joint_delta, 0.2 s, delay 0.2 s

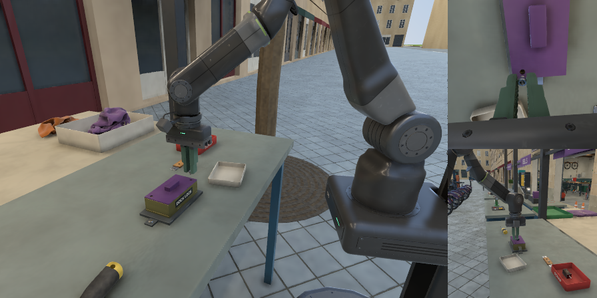R joints -11 40 87 0 53 117, 563 32 87, 0 0 -100, 96 -27 0, 10. Torso joints 478. Base. Camera 364 643 404, 16 -91 -38, -99 -17 0

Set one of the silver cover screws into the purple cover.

R503524505506471493491 B500500500
